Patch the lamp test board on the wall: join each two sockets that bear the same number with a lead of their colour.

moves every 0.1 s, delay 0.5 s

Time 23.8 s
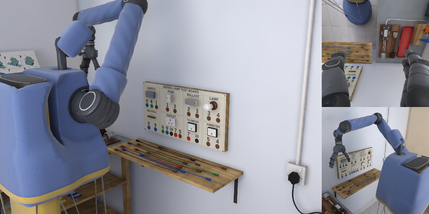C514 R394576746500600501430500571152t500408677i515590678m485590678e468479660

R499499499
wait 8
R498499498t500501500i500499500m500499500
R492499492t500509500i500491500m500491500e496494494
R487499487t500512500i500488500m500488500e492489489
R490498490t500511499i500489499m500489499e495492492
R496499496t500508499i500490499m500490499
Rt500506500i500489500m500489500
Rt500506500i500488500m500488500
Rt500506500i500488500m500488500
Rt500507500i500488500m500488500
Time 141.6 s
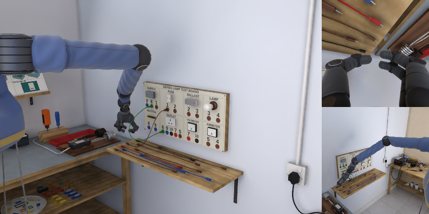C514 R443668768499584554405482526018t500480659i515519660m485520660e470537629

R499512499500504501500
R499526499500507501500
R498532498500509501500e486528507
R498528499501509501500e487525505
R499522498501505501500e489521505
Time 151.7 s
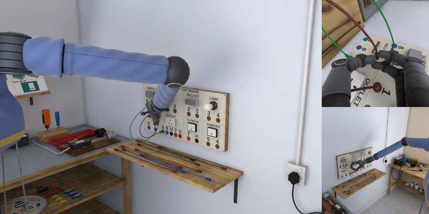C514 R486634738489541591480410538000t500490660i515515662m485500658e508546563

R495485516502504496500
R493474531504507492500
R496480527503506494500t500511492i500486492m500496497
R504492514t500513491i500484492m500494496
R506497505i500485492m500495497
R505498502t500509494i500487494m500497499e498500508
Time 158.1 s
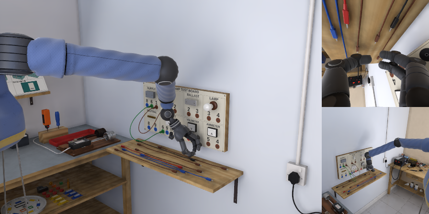C514 R544671675558581490549476584017t500480658i515519660m485519660e498547588

R498499501
hold
hold
hold
R502511503501497499500
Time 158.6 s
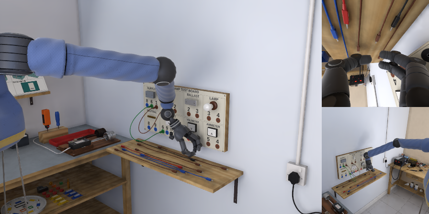C514 R544672675558580486551477583017t500480658i515519660m485519660e496548592

R505525508502494499500
R506530509503492499500e496515502
R506528508504492499500e497513500
R504521504
R501515501
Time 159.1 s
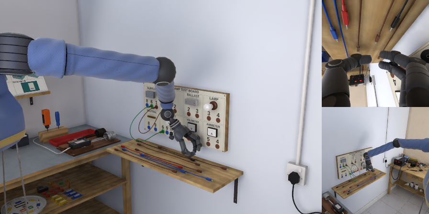C514 R544672676558580487551477583017t500480658i515519660m485519660e496549592

R499509500
R499504500
R499501499
hold
R499501499t500499501
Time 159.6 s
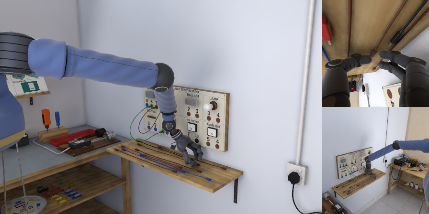C514 R548687680560580495542474587017t500480658i515519660m485519660e494555593

hold
hold
R498499499
R497497500
R497497500t500499501
R497497500
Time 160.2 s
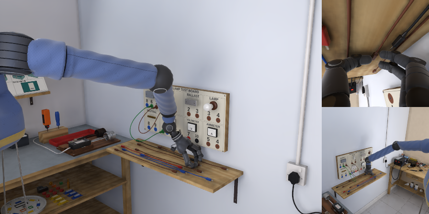C514 R548689680560580496542474587017t500480658i515519660m485519660e494557593

R498499499
R498501499500500500500
hold
R499501499t500499500
hold
hold
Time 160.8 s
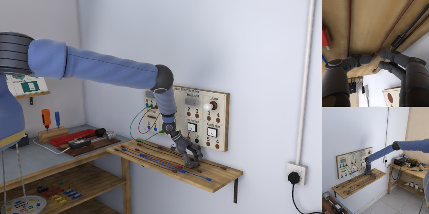C514 R547689681560580496541473587018t500479659i515519660m485519660e494557593

Rt500505501i500496501m500495500
Rt500505501
Rt500505500i500495500m500495500
Rt500504500i500495500m500495500
Rt500504500i500495500m500495500
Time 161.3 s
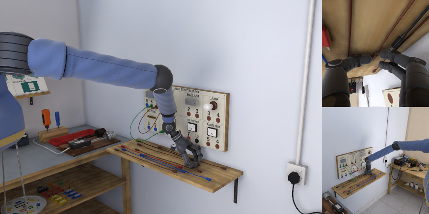C514 R547689681560580496541474587017t500480658i515519660m485519660e493557593

Ri500495500m500495500
R498501498t500504500i500495500m500495500
Rt500504500i500494500
Rt500500499i500499499m500499499
Rt500504496i500495497m500497497
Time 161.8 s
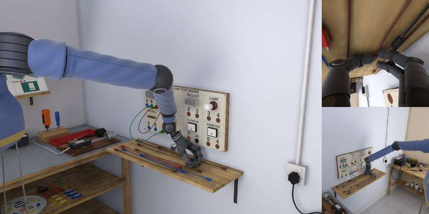C514 R547689681560580496542473587006t500485659i515516660m485513660e493557593

Rt500509493i500491495m500494496
Rt500511492i500488494m500491495
hold
Rt500511493i500486494
R498497498
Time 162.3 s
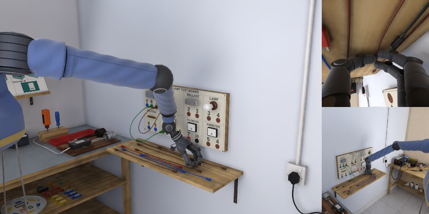C514 R547689681560580496542473587000t500488659i515515660m485507660e494557593

R498492498
R497484497i500485493m500496498
R496475496t500508496i500487494m500498500
R496477496t500505497i500491496m500501501e504490497
R497488498t500506497m500500501e500495502
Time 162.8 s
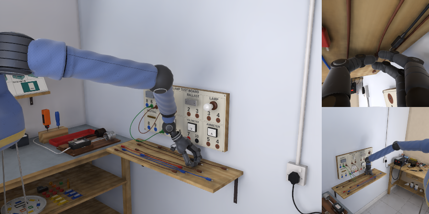C514 R547689681560580496542473587000t500490658i515516660m485501657e494557593

Rt500506497
hold
Rm500499499
hold
R498497499
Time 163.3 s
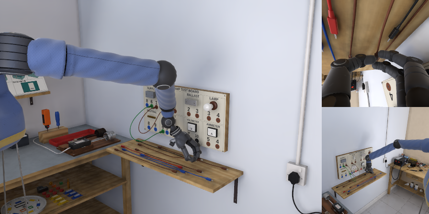C514 R546681680560580496541473587000t500490658i515515662m485502658e497552590

R498496498
R499497498
hold
hold
hold
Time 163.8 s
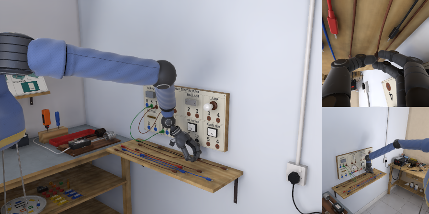C514 R546681680560580496541473587000t500490659i515515662m485503658e496552590

R497492497507496501500t500507495i500490495m500498499
R495486494514492502500t500508495m500497499
R496484491517491503500t500509494i500489494m500497498
R496484492517490503500t500510493i500487493m500496497
R497485494517490503500t500512492i500486493m500494497
R496485495518490503500t500514490i500484491m500493496e513490444
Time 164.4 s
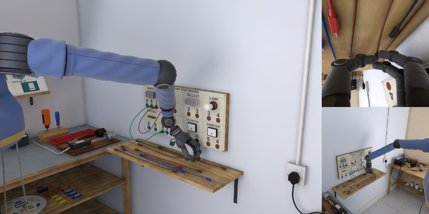C514 R546681679560580496541473587000t500490659i515515662m485503658e497552590

R497485495518490503500t500515489i500482490m500492495
R498484495518490503500t500517488i500480489m500491494
R498484495518489503500
R498485495518489502500
R499485495518490502500
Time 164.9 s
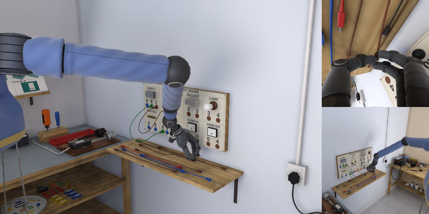C514 R544674677554579528530451582000t500490658i515516662m485502657e509544559

R500485496518490503500
R501484496518490503500
R500485496518490502500
R500485497518490502500
R501485498518490502500
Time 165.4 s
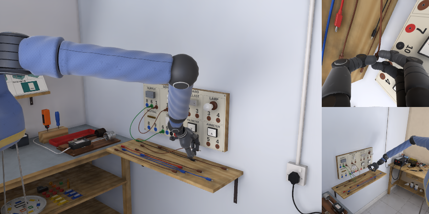C514 R543666676543568560519429568000t500492658i515517663m485501657e513541533

R503485498517490502500
R503486498517490503500e499514510
R503486499518490503500
R503485500518490502500
R503486500518491502500
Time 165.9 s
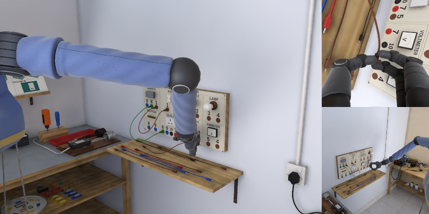C514 R544658675527547584513412545000t500492658i515517663m485501657e512543520

R504486501518491502500
R505487502517490502500
R506488503517491502500
R506490503517492502500
R505490504516492502500
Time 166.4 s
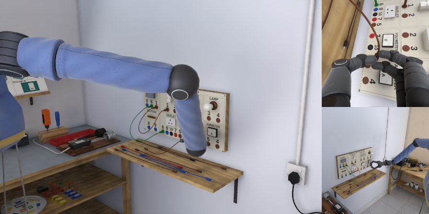C514 R545651675510522597512403521000t500492658i515517663m485501657e511550523

R503493502511494502500
hold
R498496498503500500500
hold
hold
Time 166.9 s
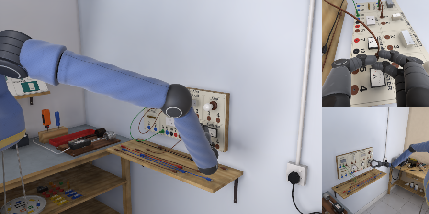C514 R549644677491489599516402491000t500492658i515517663m485501657e506570536

hold
hold
R502484500501499497500e497506500
R507469500502497493500e499503496
R510464499502496492500e499502498
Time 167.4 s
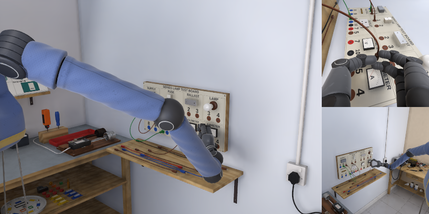C514 R550642677486479597518403482000t500492658i515517663m485501657e501582543

R509467499502496493500t500515490i500480489m500492496e498503502
R507478502t500512492i500483490m500495497e496509508
R505491505501499498500t500509495i500486493m500497499e491516512
R503497506t500507495i500487493m500498499
R502497505
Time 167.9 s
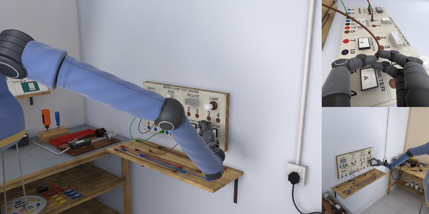C514 R552636678483478596514403480000t500492658i515517663m485501657e502580541

R502496504t500508495
R502496503
R500497503
R499496503t500509495i500487493
R499496502t500511493i500485492m500495497
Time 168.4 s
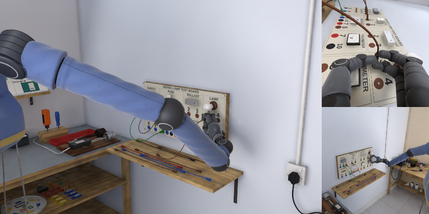C514 R556628679477477595508403479000t500491658i515516663m485501658e501581542

Rt500512492i500484491m500494497
Rt500514491i500482490m500493496
Rt500515490i500481489m500492495
Rt500517488i500479488m500491494
hold
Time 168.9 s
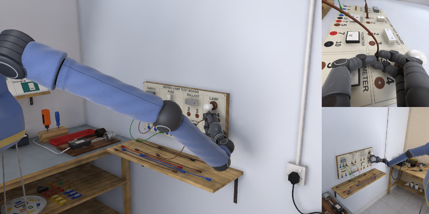C514 R558628681477477595508403478000t500491658i515516663m485501658e500584545

R499496501t500518487i500478486m500490493
R500497503t500519486i500477486m500489493
R502497505i500476485
R502497506e491513511
R501496506e494510506
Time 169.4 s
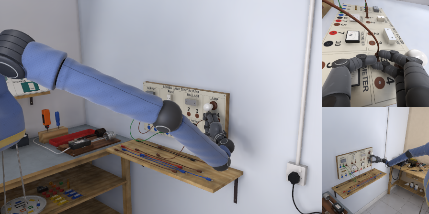C514 R558628681478477595508403478000t500492658i515516663m485500657e500584545

hold
hold
hold
Ri500477487
R498497502t500515489i500479487m500492495
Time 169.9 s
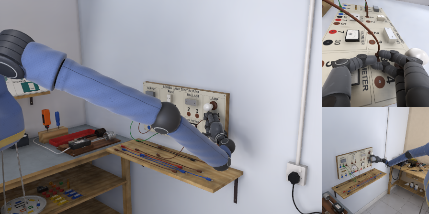C514 R559628682477477595507403478000t500493658i515517663m485500657e498586547

R497497500499501502500t500504495i500488492m500503499
R495497500498502507500t500492501i500498496m500514503
R493496500498503512500t500488502i500501497m500516503
R493497500498504515500t500487503i500502498m500514504
R493498499498504516500t500494501i500502499
R493498499498504515500
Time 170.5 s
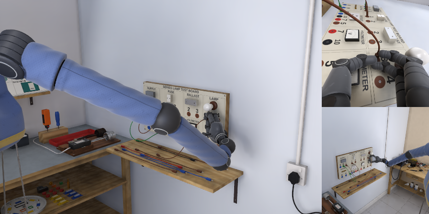C514 R559628682477477595508403478000t500493657i515517663m485500657e498587546

R495497499498505515500m500501500
R495497500498504515500
R496498500497504515500
R496499501497504515500e502493492
R496498501498504515500e502493495
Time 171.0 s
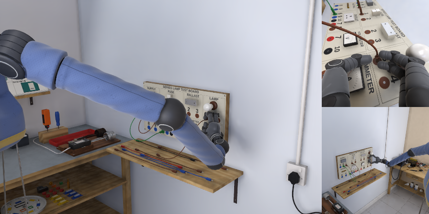C514 R558628682488476596528406481015t500480659i515518660m485517660e503580536

R496498502498504515500
R496498502498504514500
R496498501499502509500
hold
Rm500496499
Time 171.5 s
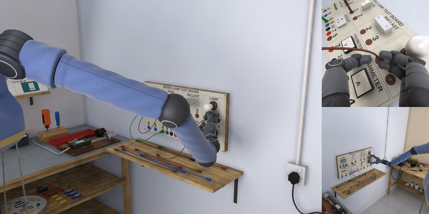C514 R557628682503480598553417481016t500480659i515518660m485519660e505573527

hold
Rt500504500i500496501m500498499
R498498501499499499500t500505500
R499498501i500495500m500499499
Rt500503500i500494500
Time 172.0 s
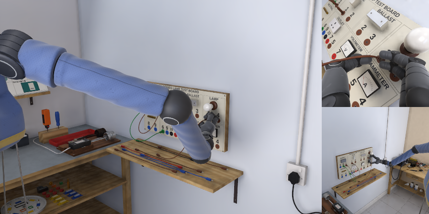C514 R557628682512483598568429480017t500480659i515518660m485521661e506570523

Rt500503500
Rt500503500i500494500m500500501
Rt500503500i500499499m500500501
Rt500503500
Rt500504500
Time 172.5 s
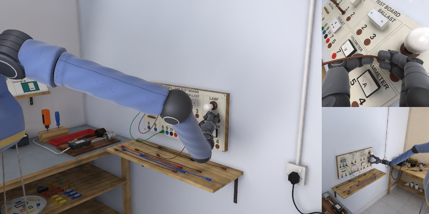C514 R557628683511484598567429481011t500485659i515515660m485521660e506570523

Rm500499500
Rt500499499
R500497503t500501498i500496499m500496499
R501496505i500496498
R502496505
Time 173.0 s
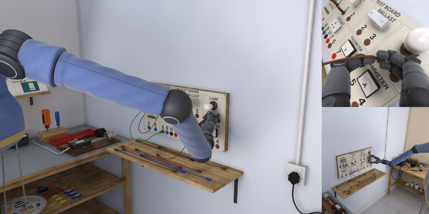C514 R557628683511484598567429481005t500489659i515512661m485521660e506569523

R504496507m500497499
R505495508
R506495509
R506496509
R505497509
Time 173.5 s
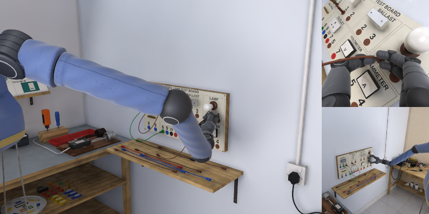C514 R557628683511484598567429481004t500489658i515511660m485521660e506570524

hold
hold
R501498504t500503500i500500501m500499501
R498498501t500499501i500504502
R496499499t500494501i500507502m500499501
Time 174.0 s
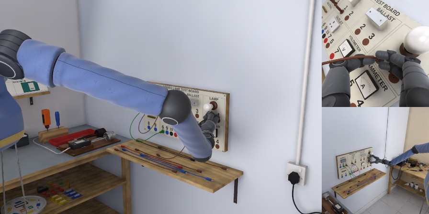C514 R558628684512484598567429480004t500488657i515509658m485519658e506571525

R495500498t500492501i500508502
R495500498t500494501i500508502m500497501
Ri500506502
Ri500504501m500494499
R497497501i500501500
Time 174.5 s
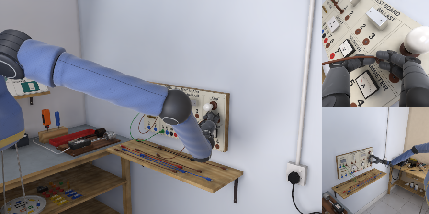C514 R557628684512484598567429480005t500488657i515511658m485520659e506570524

Ri500499500m500493498
Ri500498499m500493497
R497498500t500504500i500495500m500496498
R496498499i500494499m500498498
R496498498t500504500i500495500m500498499
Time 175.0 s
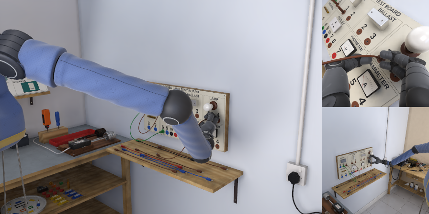C514 R557629683511484598567429481018t500480659i515520661m485522662e506570523

Rt500503500i500495500m500498499
Rt500503500i500500499m500499499
Rt500503500i500501499
Rt500503500
Rt500503500
Rt500504500m500499500
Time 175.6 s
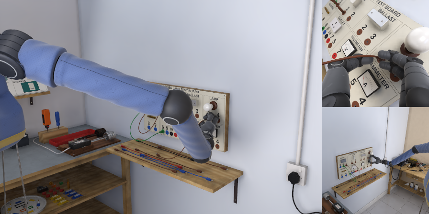C514 R557629682511484598567429481011t500484659i515514660m485521661e506570523

hold
Rt500500499i500499500m500498499
R499496502t500500498i500498499m500497498
R501495504i500497499m500496498
R502495505t500501499
R503496506m500498501
R505495507
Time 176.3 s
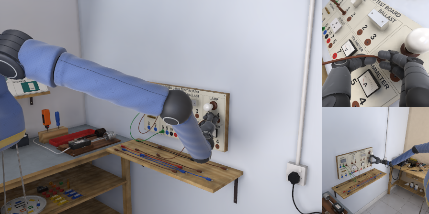C514 R556629682511484598567428481005t500491659i515515660m485521660e506570523

R506495508
hold
R505497508
hold
hold
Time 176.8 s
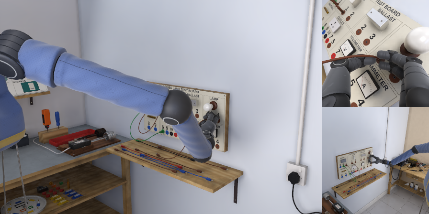C514 R557628683511484598567428481003t500490656i515512659m485519658e506570524

hold
R500497504
R497498500t500501501i500501501
R495499497t500496502i500504502e500499501
R493499496t500492502i500505502
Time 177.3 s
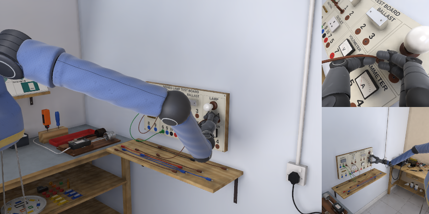C514 R558628684511484598567428481003t500489656i515512658m485518658e506571524

R494498497t500492501i500505501m500499500
Ri500504501m500497500
hold
Ri500501500
Ri500499500m500497499
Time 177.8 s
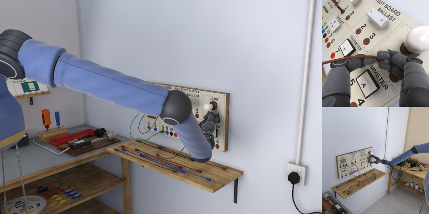C514 R557628683511484598567428481004t500490657i515513658m485519659e506570524

Ri500499500m500497499
Rm500496499
hold
hold
Rt500504501i500496500m500498499
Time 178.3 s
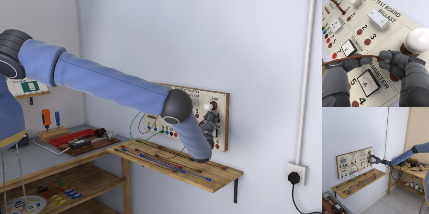C514 R556628682511484598567428481016t500481658i515519660m485520661e506569523

R498499500501500501500i500495500m500499500
Rt500504500i500495500m500499499
R498498500500500500500t500504500i500495500
Rt500504500i500500499
Rt500504500
Rt500504500
Rt500504500
